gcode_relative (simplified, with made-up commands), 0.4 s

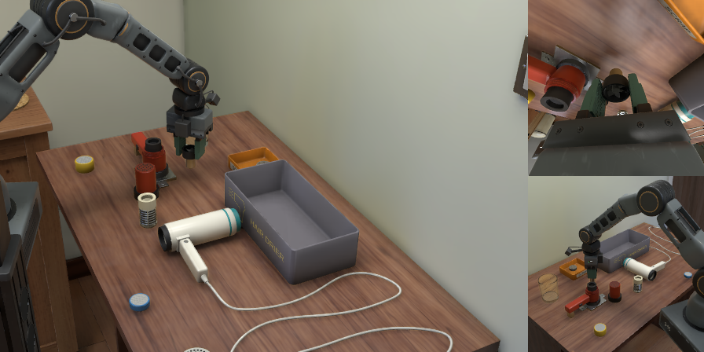R 312 -436 87, 0 1 -100, -43 -90 0, 38. Base. Camera -1198 -422 919, 85 -11 -51, -11 -99 3

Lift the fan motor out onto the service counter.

G91 G1 X-0.2 Y-0.8 Z-25.1 A0.0 B0.0 C0.0 S34.4
